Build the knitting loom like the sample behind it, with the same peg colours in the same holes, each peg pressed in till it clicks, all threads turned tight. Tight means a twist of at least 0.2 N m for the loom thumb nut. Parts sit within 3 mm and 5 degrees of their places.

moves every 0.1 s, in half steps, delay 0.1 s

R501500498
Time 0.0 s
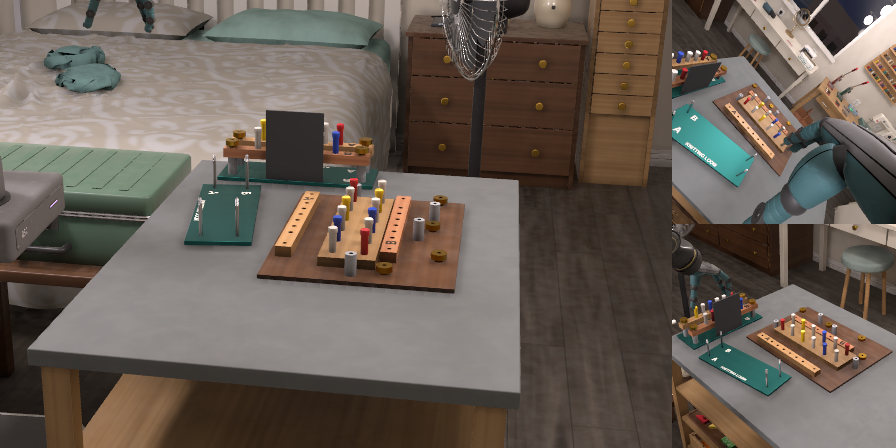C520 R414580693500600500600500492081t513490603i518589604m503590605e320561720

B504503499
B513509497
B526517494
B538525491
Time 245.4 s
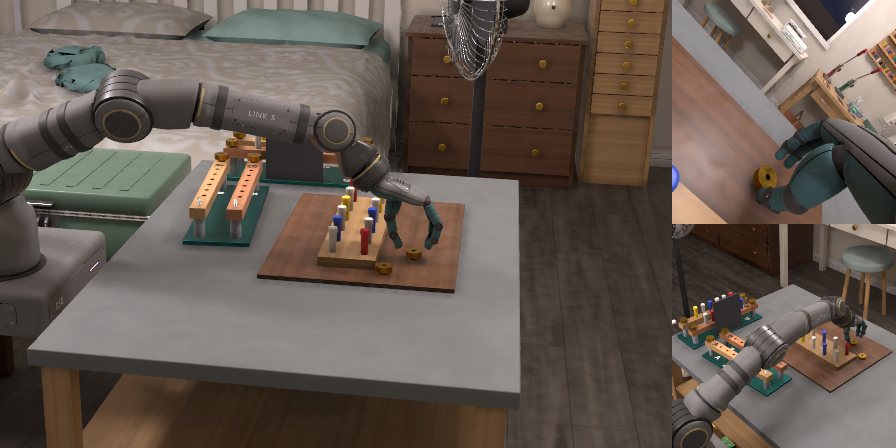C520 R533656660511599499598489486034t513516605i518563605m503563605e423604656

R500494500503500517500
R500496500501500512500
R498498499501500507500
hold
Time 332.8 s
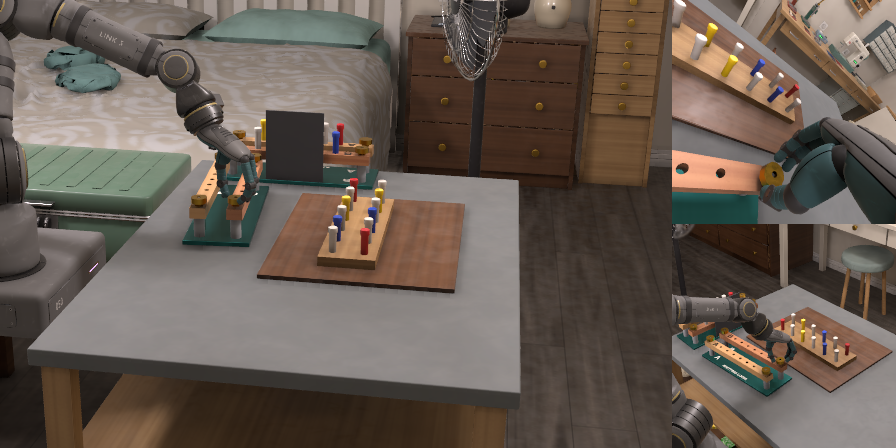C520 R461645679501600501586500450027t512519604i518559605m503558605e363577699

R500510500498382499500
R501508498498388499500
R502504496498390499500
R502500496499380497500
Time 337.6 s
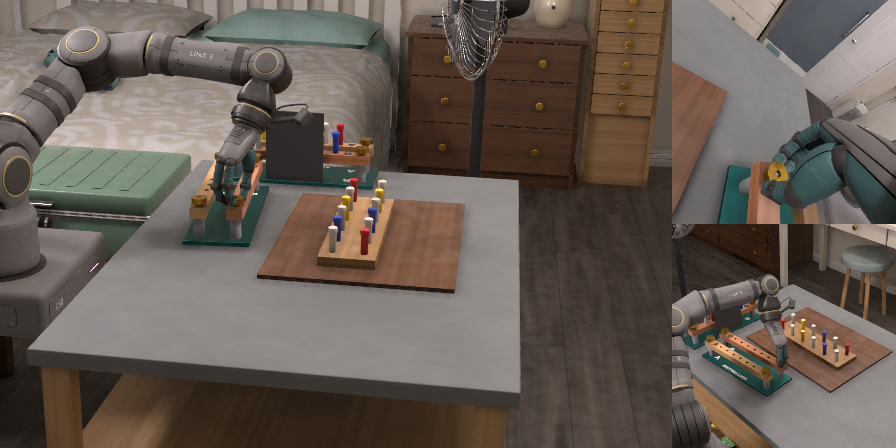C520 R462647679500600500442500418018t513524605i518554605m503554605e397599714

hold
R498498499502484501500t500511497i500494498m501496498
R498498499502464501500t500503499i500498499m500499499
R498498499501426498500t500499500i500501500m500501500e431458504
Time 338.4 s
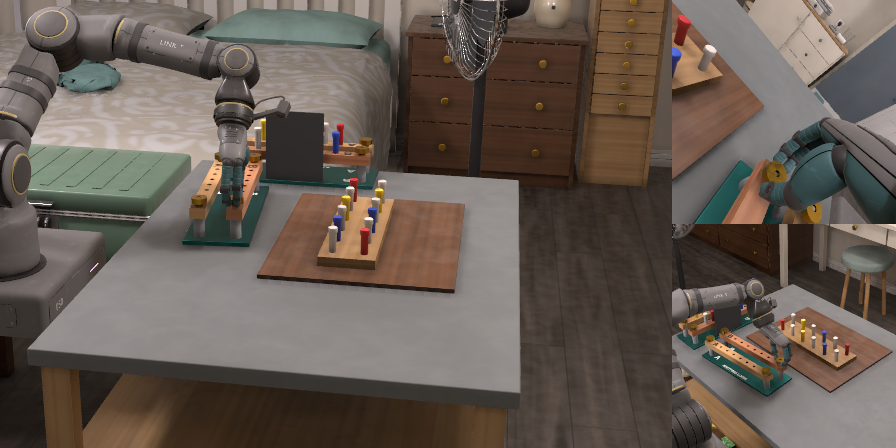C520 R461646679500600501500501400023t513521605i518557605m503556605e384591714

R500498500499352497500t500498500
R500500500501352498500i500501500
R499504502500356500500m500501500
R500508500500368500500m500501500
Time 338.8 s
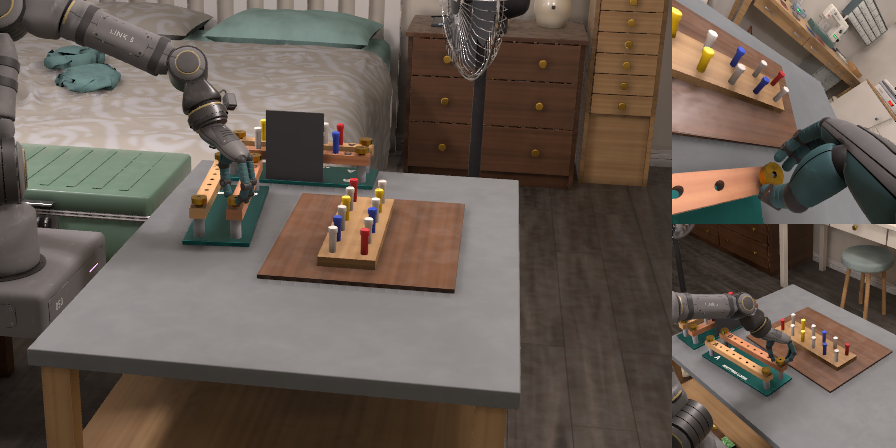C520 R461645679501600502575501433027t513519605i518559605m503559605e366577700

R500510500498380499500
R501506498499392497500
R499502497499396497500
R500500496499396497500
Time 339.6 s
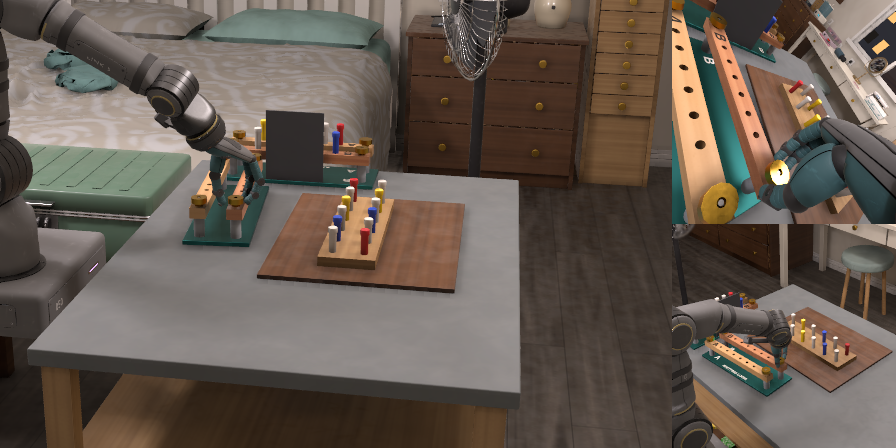C520 R461647679499600500583501556028t513519605i518559605m503560605e368569670

R502498496502354496500
R502498496502354496500
R500500496501354498500
R499500497501354498500
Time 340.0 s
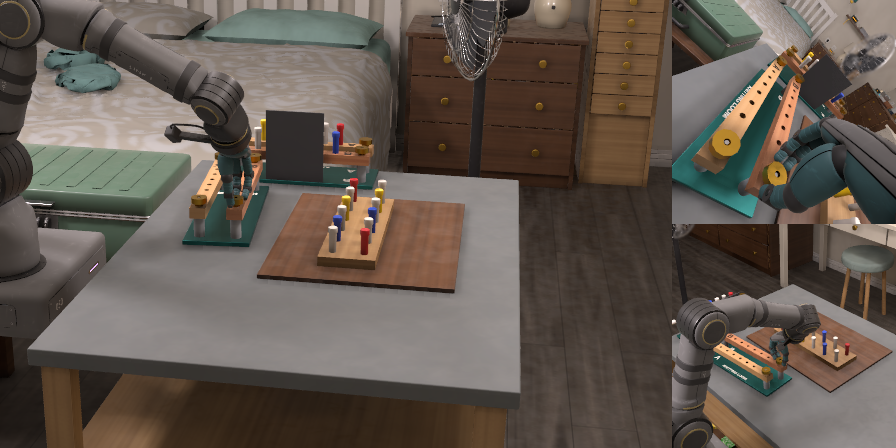C520 R461646679500600500515500599028t513519605i518559605m503560605e385572665

R499500497500360500500
R501500498500374500500i500501500
R501500498500402500500
R501498498502440501500
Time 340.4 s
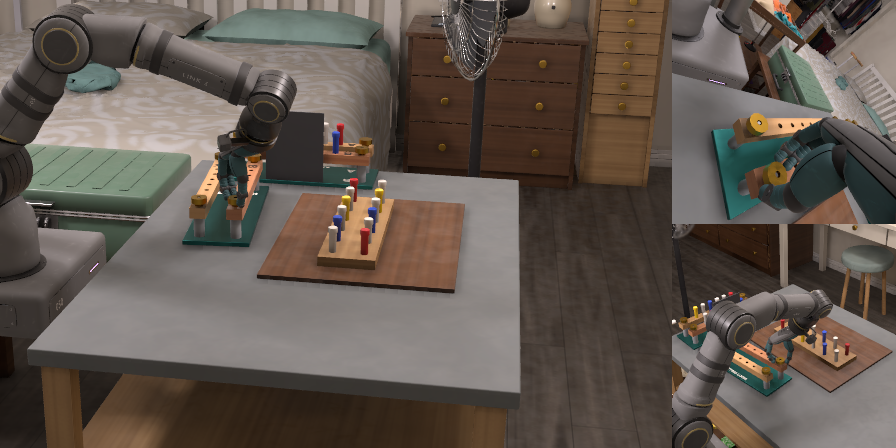C520 R461647679501600500442500581028t513519605i518559605m503560605e402580662

hold
hold
hold
hold
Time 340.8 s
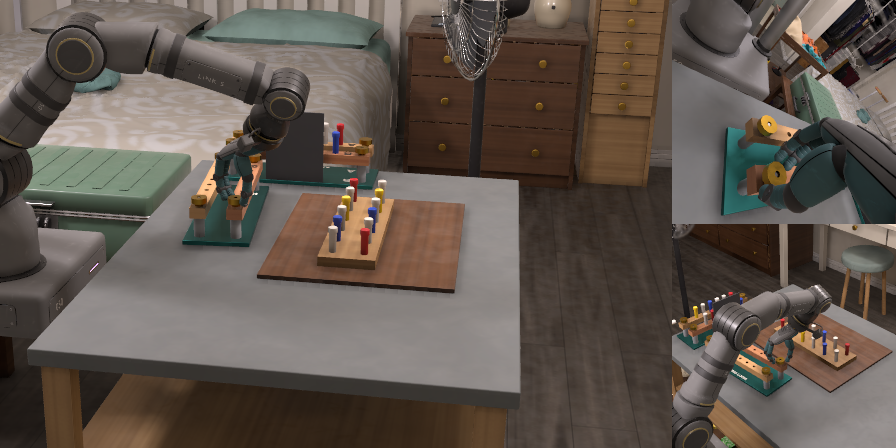C520 R461646679500600501428499569028t513519605i518560605m503560605e406583662

R501500498498516499500t500506500i500496500m500495500
R501500498498534499500
R499500497498558499500i500496500m500495500
R498500499498578499500t499500500i500496500m500497500
R498498499500592500500t501506498i500497499m500499499
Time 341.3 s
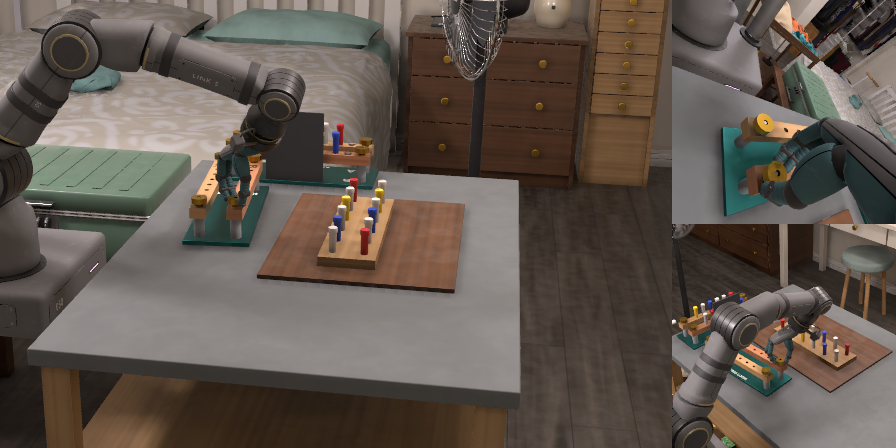C520 R461647679500600500439500579021t512523605i518557605m503555605e404582662

R500498500500598500500t502513496i500494498m500497498
R500498500502600501500t504518494i499492497m500496498
R500498500502598501500
R500498500500598500500i499491498m501495499
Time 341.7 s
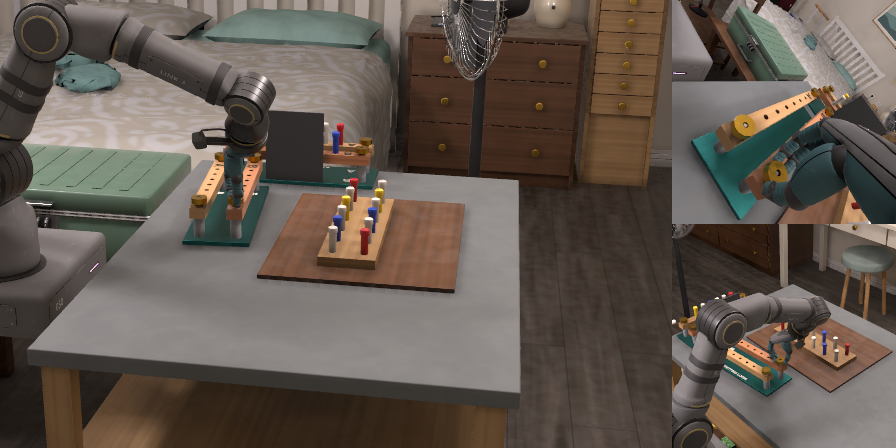C520 R461647679500600500488500599019t512524604i518555605m503555605e394576662

R500498500500598500500
R499498502500598500500t502515496
R500498500501598498500
R500498500501598498500
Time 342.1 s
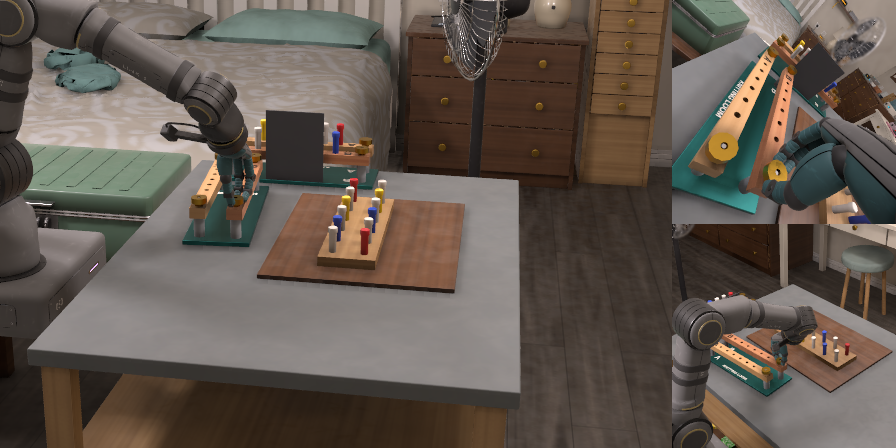C520 R461647679500600500542500591018t513524604i517555605m504554605e381571666

R500498500500600500500
R500498500500600500500
R500498500500600500500
R501498498501598498500
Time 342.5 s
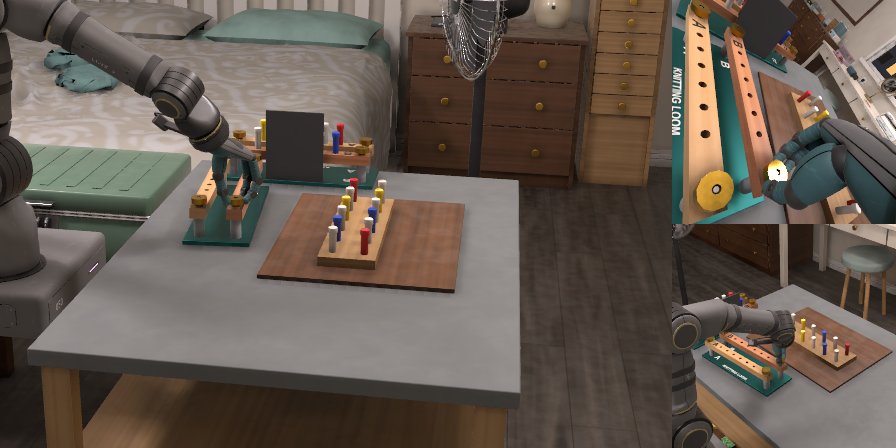C520 R461647679500600500584500554018t512524604i517556605m504554605e369569670

R503498499501598498500
R503498499501598498500
R503498499500600500500
R503498499500600500500e506510561
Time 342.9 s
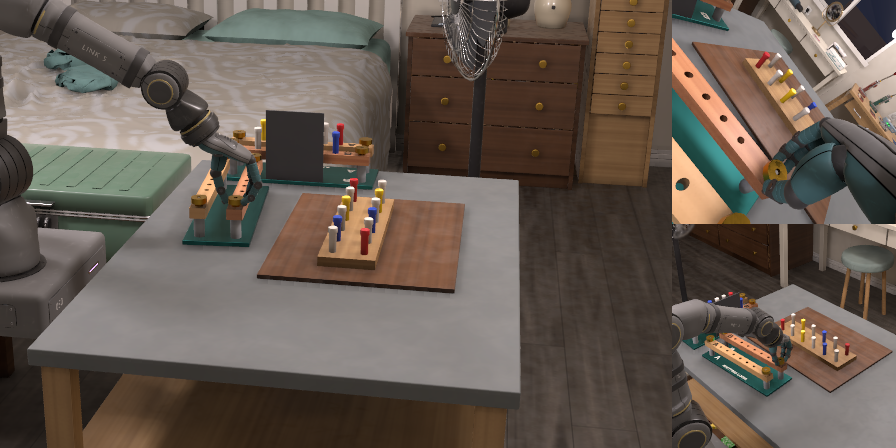C520 R461647679500600500600500501018t513525604i517556605m504554605e363570675

R504498497500602500500
R504500497499600497500
R504498497499600497500e543510539
R502496496499600497500t503515495m500496498
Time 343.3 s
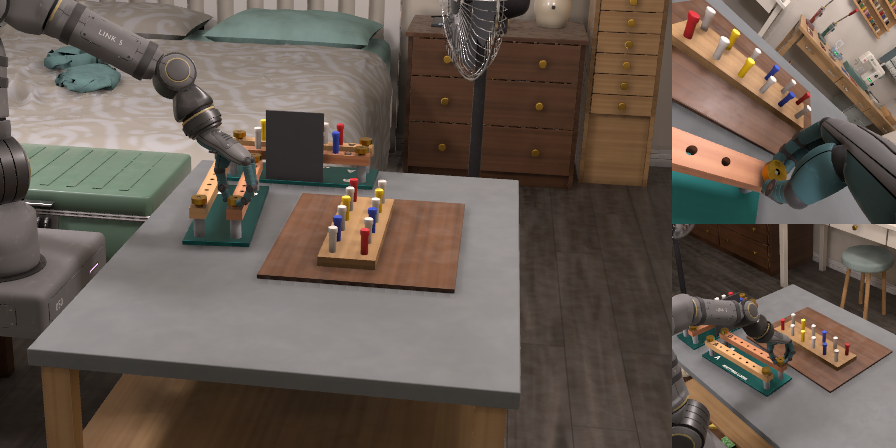C520 R461647679499600500585500448018t513524604i517556605m504554605e365571684

R502496496501602498500
R502498496503600499500
R501500498502600501500
R501500498502600501500
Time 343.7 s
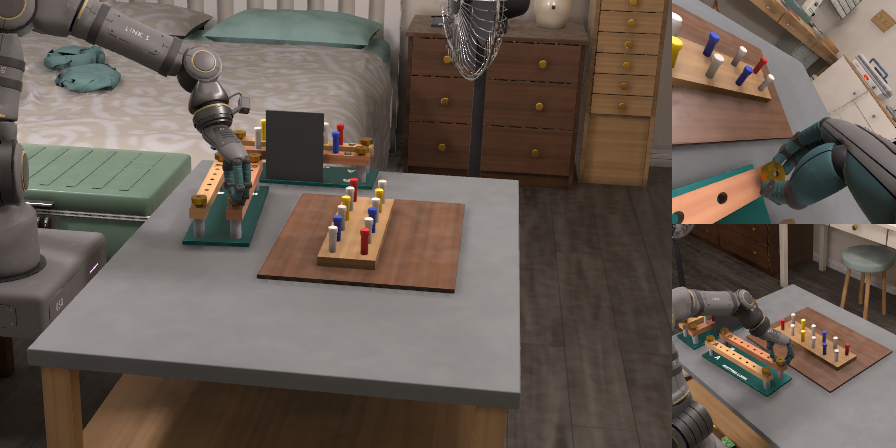C520 R461646679501600499544499410018t514523605i517554605m504553604e373575695

R501500498502600501500
R501498498502600501500t502518494m500498499
R501498498503598499500e582554529
R501498498503590499500
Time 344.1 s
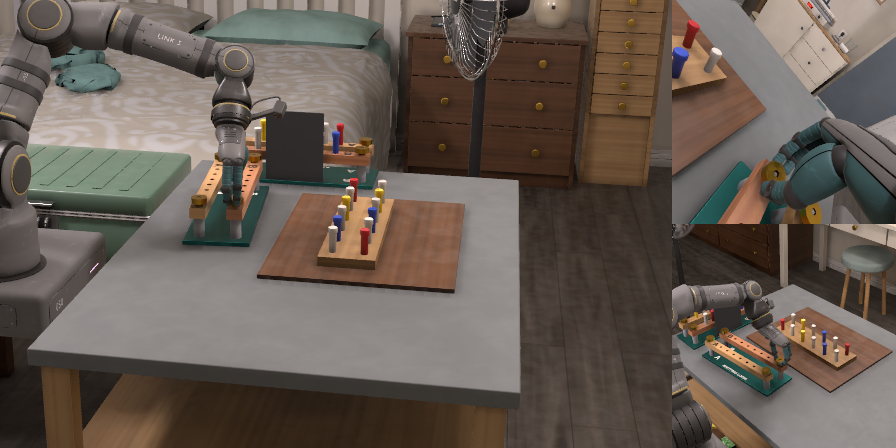C520 R461647679500600499489499401018t513523605i517554605m504553604e384585707

R501498498503576499500
R501498498502552501500
hold
hold
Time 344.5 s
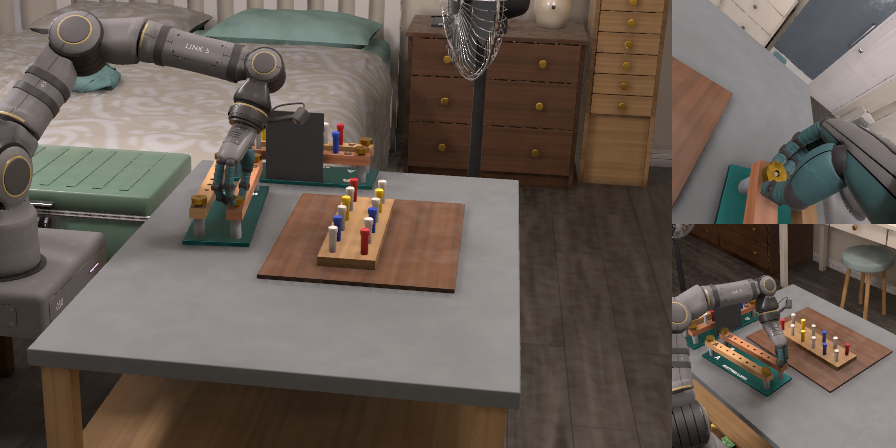C520 R461647679500600499446500416018t513523604i517554605m503553604e395592709

hold
hold
R499498497501484498500t503513497i500494498m500499500
R499500497501464498500t501504499i500498499
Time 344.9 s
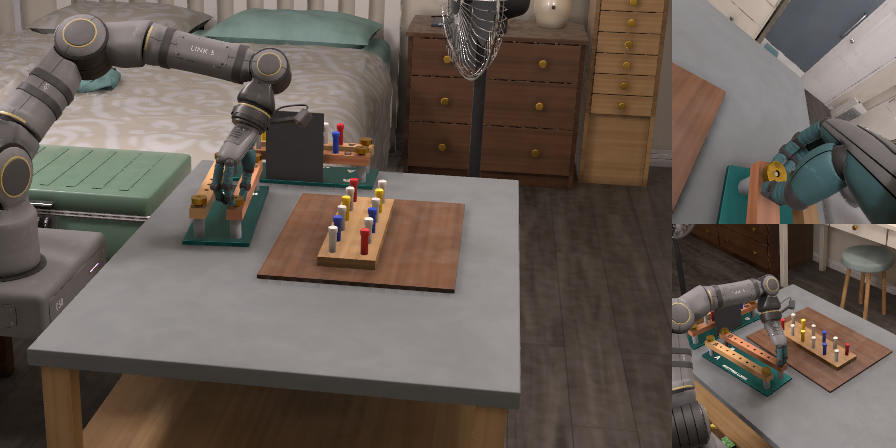C520 R461647679500600500442499418018t512523604i517554605m503553604e397593709

R499500497501426498500t500499500i500501500m500501500e437458496
R501498498501392498500t499499500i500502500m500502500
R500498500500368500500t499499500i500502500m500503500e392422452
R500498500500358500500t499499500i500503500m500503500
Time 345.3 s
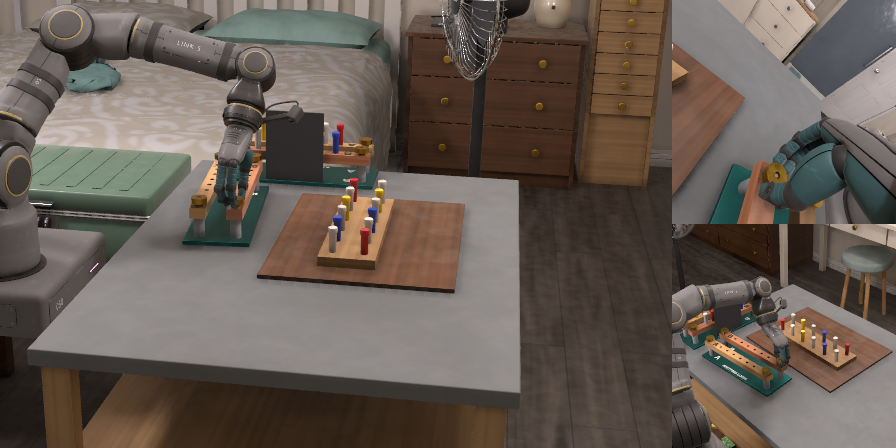C520 R461647679501600500471500404022t513520605i517555605m503554604e389587708

R500498500500358500500t499498499i500503500m500503500
R499502502499360502500e416432381
R498506504501362503500t499500499e426456401
R498508504499362502500
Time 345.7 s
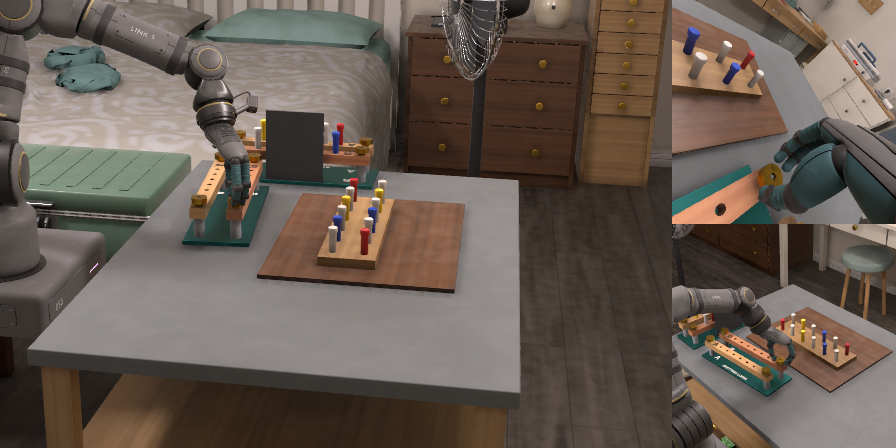C520 R461646678501600500548499412027t513518604i517558605m503557604e372574694

R499506502500370500500t500501500m500501500
R500502500501382498500
R503500499501394498500m500502501
R502498496499398497500m500501501
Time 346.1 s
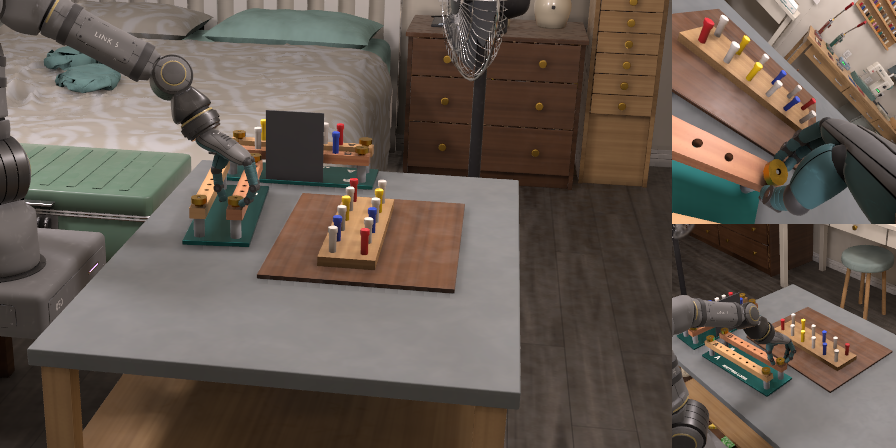C520 R461647679500600501595500469028t512519604i517559605m503558604e363570681

R502498496498400499500
R502498496498398499500
R504498497500386500500
R504498497501372498500
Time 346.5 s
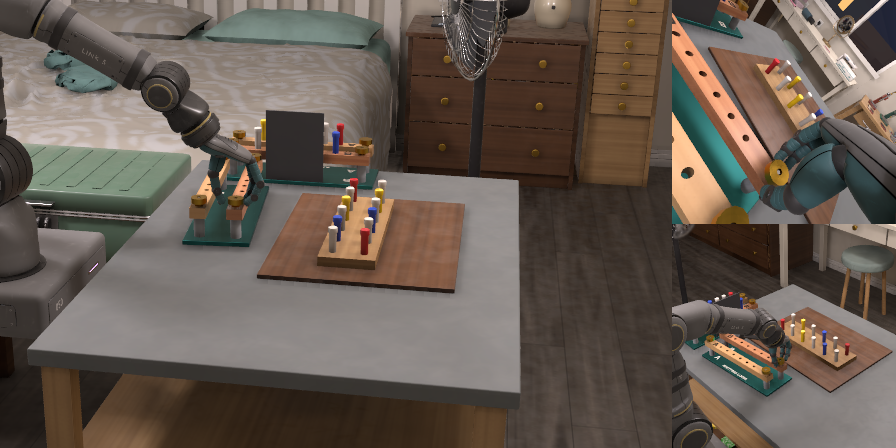C520 R461647679499600500597501525028t512519604i517559605m503559605e364569672

R504498497502360496500
R503498499502354496500
R501498498502352496500
R499498497501354498500
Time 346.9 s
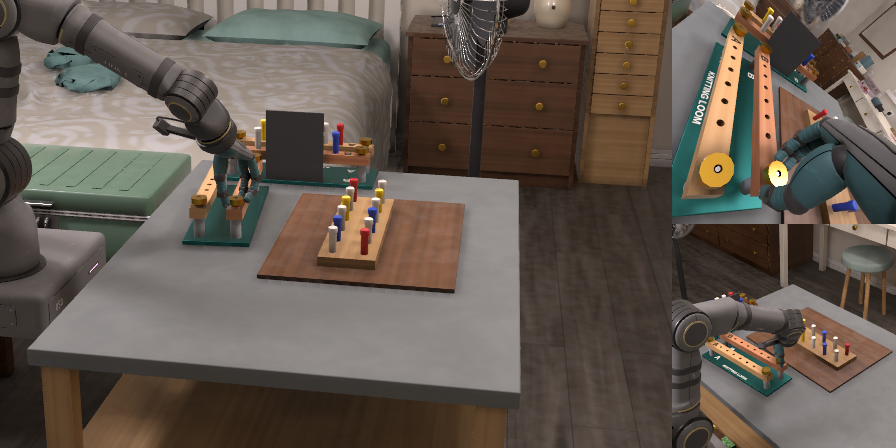C520 R461647679500600499554501584028t512519604i517559605m503559605e378571667

R499500497502354501500
R500500496502356501500
R500500496499366502500
R500500496500384500500
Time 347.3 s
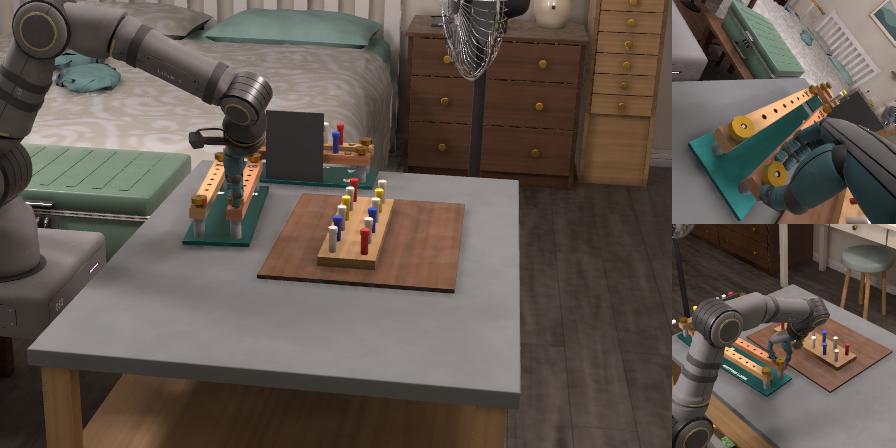C520 R461647679501600500474500597028t512519604i517559605m503559605e396577664

R501498498500422500500
hold
R500498500
R498500499499496502500
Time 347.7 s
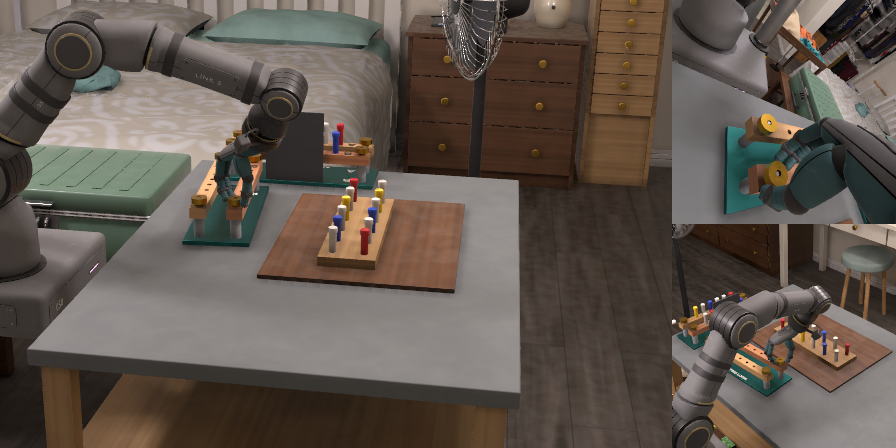C520 R461647679501600500429500571028t512519604i517559605m503559605e406583664

hold
hold
hold
R501498498501516498500t500504501i500496501m500495500
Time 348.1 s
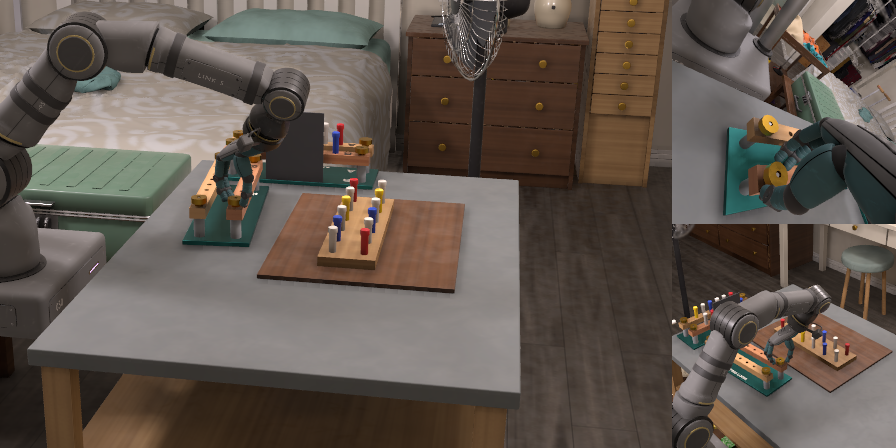C520 R461647679500600500428500569028t512519604i517559605m503559605e406583664

R503498499501534498500
R501498498503566499500t500504500i500495500m500495500
R500500500502592501500t500502499i500498499m500499499
R500500500502612501500t501507498i500494498m500498499
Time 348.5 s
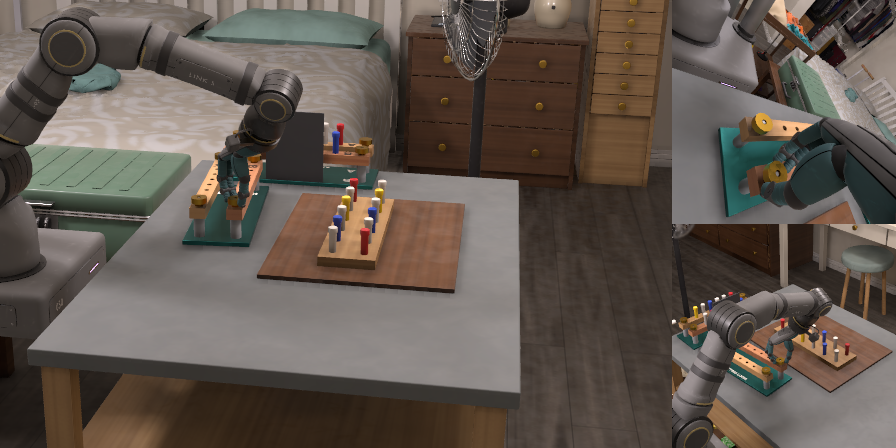C520 R461647679501600500445500583021t512522605i518556606m503556606e404582663

R500500500502620501500t502513496i500491497m500496498
R500498500500622500500t502516496i500489497m500495498
R501498498500622500500i499490497
R501498498500622500500m500495498
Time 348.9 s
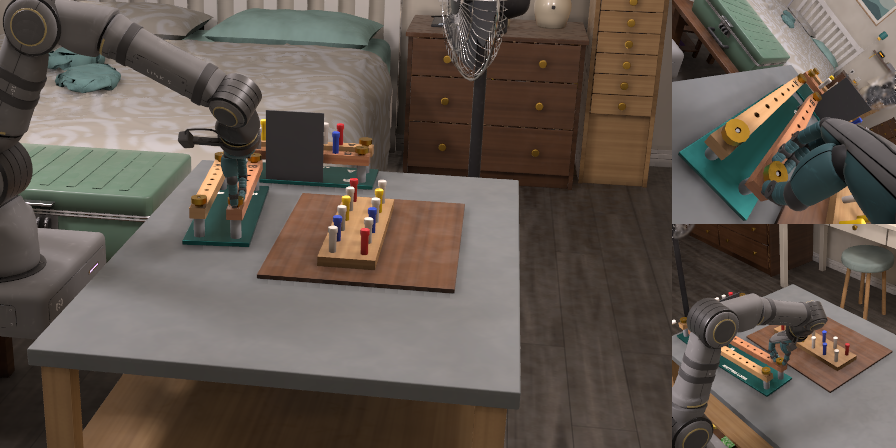C520 R461647679500600500509500600018t513524604i518554605m503555605e391575664

R503498499502622501500
R503498499502622501500i499490497m501494498
R503498499502622501500
R501500498500620500500
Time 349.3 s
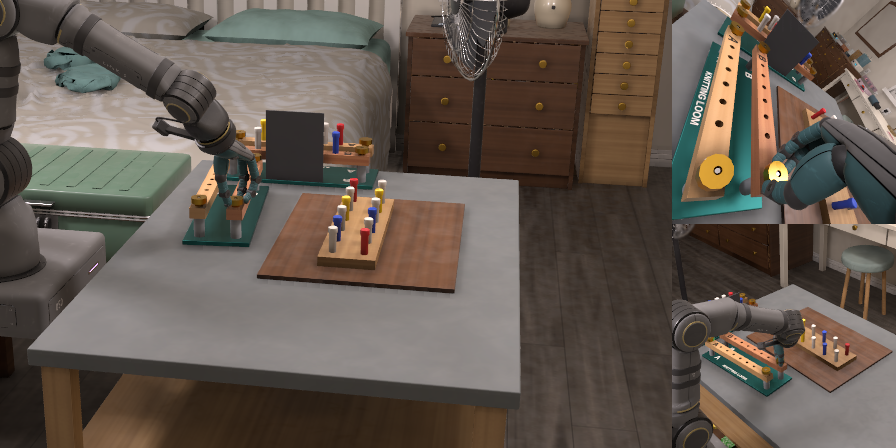C520 R461647679500600500571500571018t513524604i518554605m503555605e375570668

R501498498500616500500e437498534
R502498496501610498500
R502498496501606498500e469506563
R502498496499606497500
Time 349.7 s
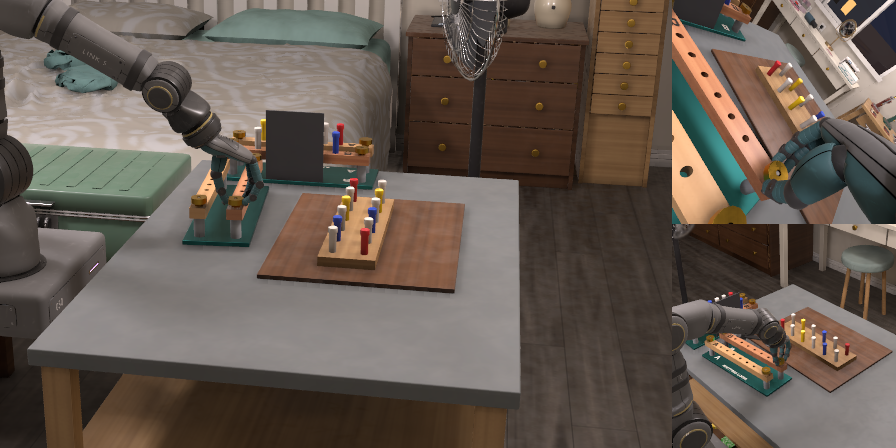C520 R461647679500600501599500513018t513525604i518555605m504555605e364569672

R502498496500612500500
R504498497500618500500e515522601
R503496495500624500500
R503498495500626500500
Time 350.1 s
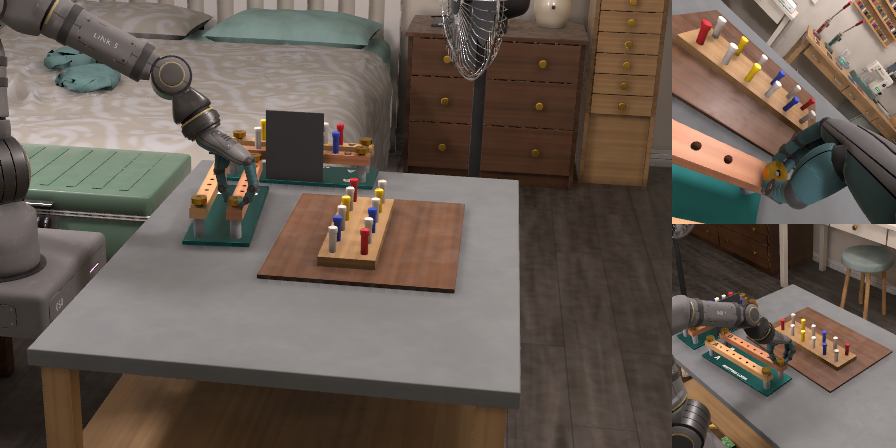C520 R461647679501600501588500453018t513524604i518555605m504555605e363571685

R502498496500624500500
R502498496499624502500
R499498497501624503500t500516495m500496499
R499498497501624503500
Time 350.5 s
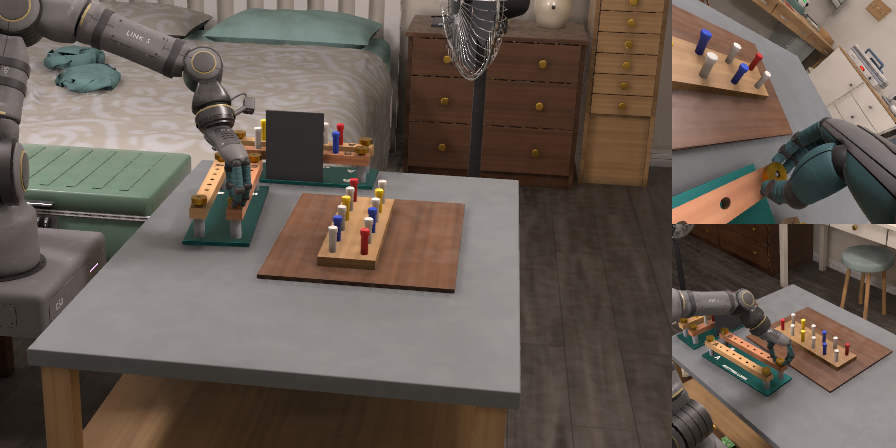C520 R462647679501600500536500407018t513523605i518554605m504554605e371579704

R499498497502622501500
R499498497502616501500
R499498497502606501500e593550501
R498498499502584501500
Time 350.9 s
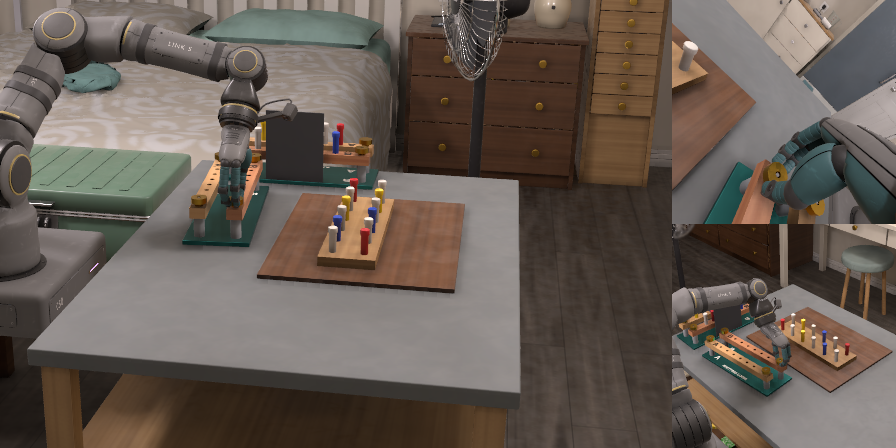C520 R462647679501600500469500405018t512523605i518553605m504554605e387591713

R498496499502552501500
hold
hold
hold
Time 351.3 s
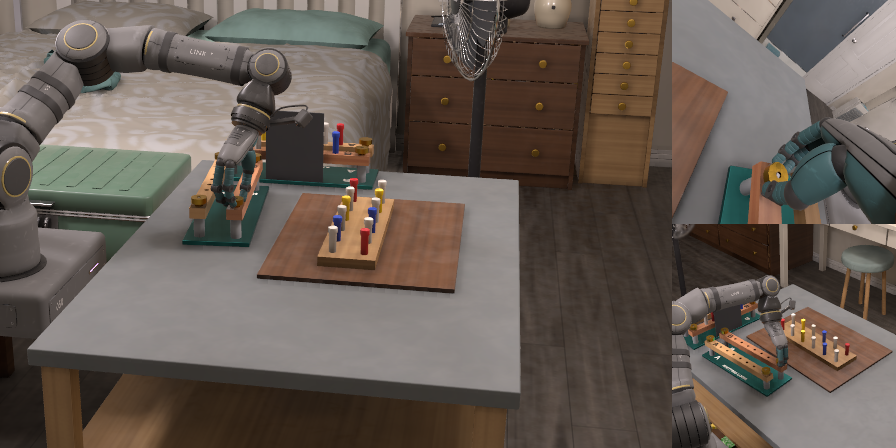C520 R462647679501600500443500418018t512523605i518553605m504554605e396596712

hold
R499500497500500500500
hold
hold
hold
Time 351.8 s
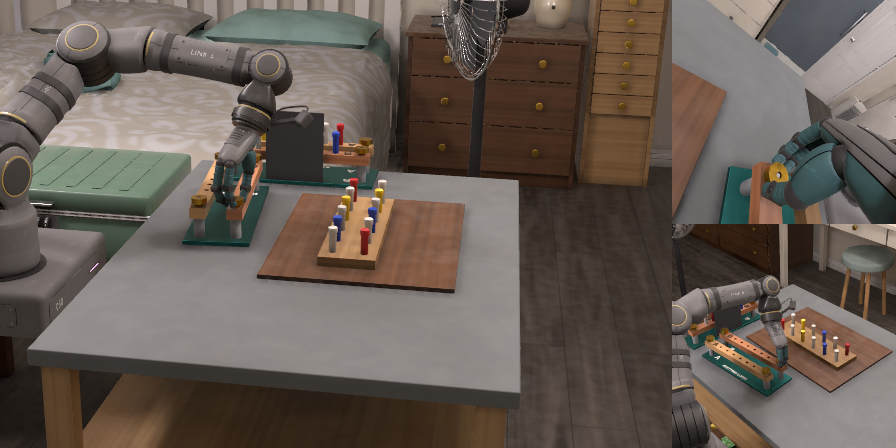C520 R462647679500600500442500419018t512523605i518553605m504554605e397596712

R500498500503496499500t503516495i500493498
R500496500503484499500t501508498i500497499m500498499
R499494502503464499500t500499500i500501500m500501500
R499494502501426498500
R500494500501392498500t499498500i500501500m500502500e402440492
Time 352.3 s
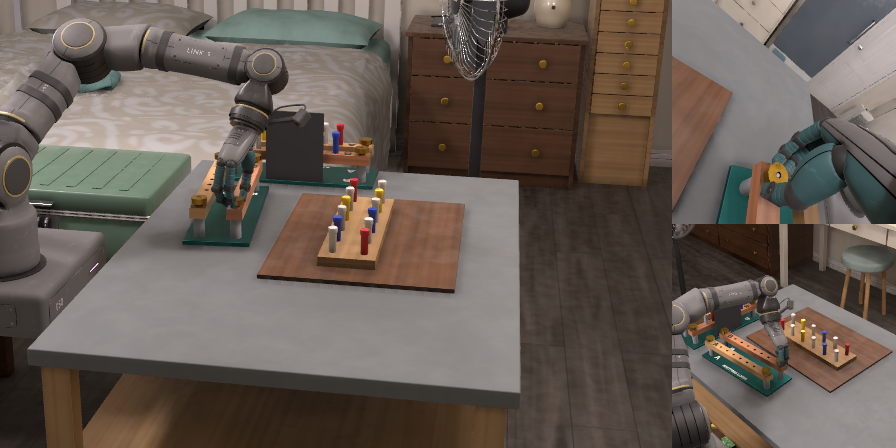C520 R462647679500600501451501413020t512521605i518554605m504554605e395595712

R500496500499366497500t499498500i500502500m500503500
R500496500498356499500t499497500i500503500m500504500
R499498502498352499500i500503500e389412408
R499498502498354499500
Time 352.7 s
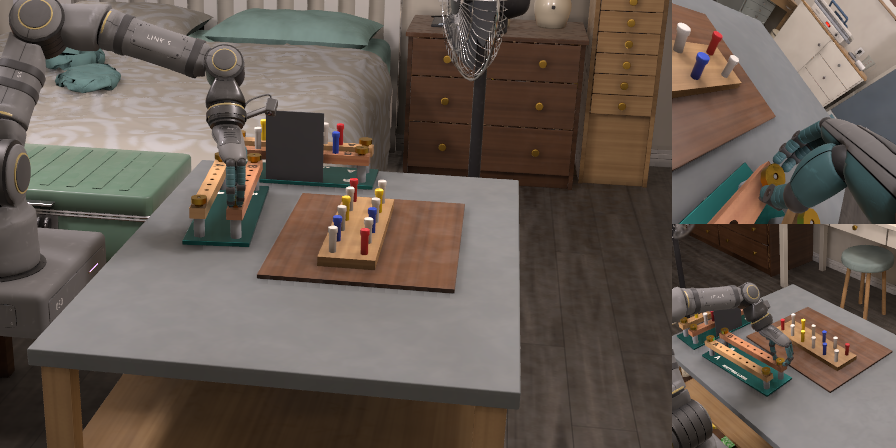C520 R462646679501600501521500402026t512518605i518556605m504558605e379585709

R499502502500354500500t501500500i500502500m500501500
R499506502500356500500t501501500
R499510502500368500500
R500508500498382499500i500501500
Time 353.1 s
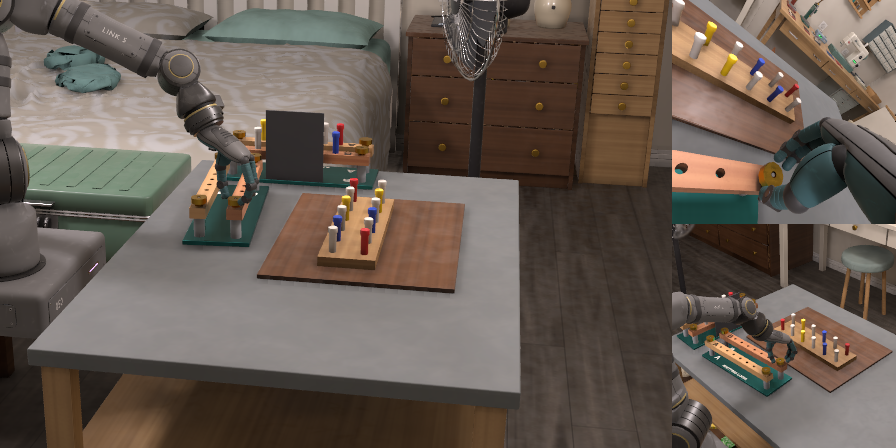C520 R461646679500600501586500449028t512518605i518559605m504559605e365572689

R501502498499394497500
R502500496499398497500
R502498496498400499500
R502500496498396499500
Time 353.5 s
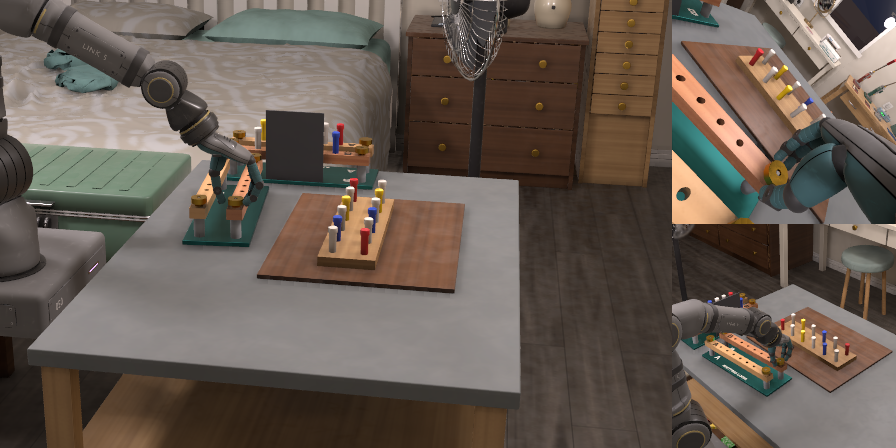C520 R461647679500600501600500508028t512519605i518559605m504559605e363570675

R503498499499382497500
R503498499500368496500
R504496497502358496500
R504496497502354496500
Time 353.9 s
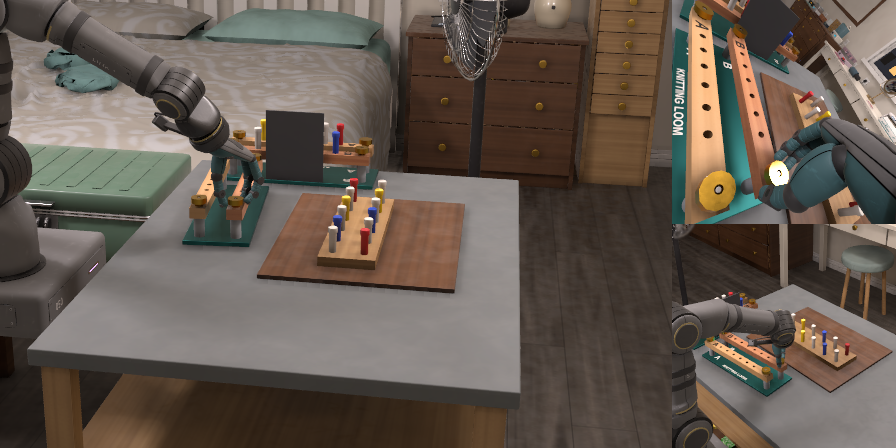C520 R461647679499600500573500568028t513519605i518559605m504559605e371569669

R502498496501352498500
R499500497501352498500
R499500497501354498500
R499500497500360500500
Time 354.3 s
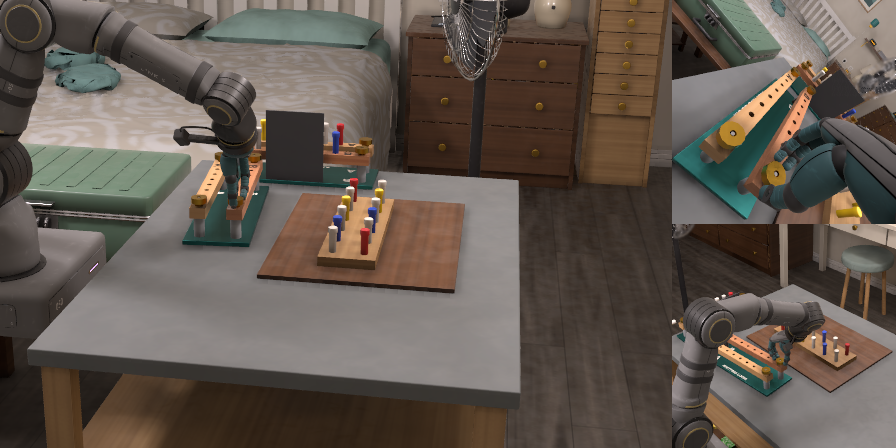C520 R461647679501600500498500600028t513519605i518559605m504559605e389574664

R501500498500372500500
R501500498500394500500
R501500498500432500500
hold
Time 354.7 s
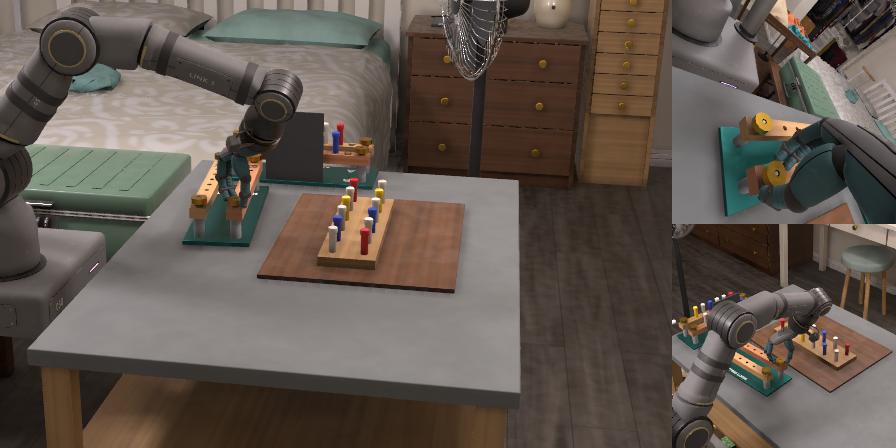C520 R461647679501600501434500575028t513519605i518559605m504559605e404581663

hold
hold
hold
R498498499499516502500t500505500i500497500m500496500
R498498499499534502500t500506500i500496500m500495500
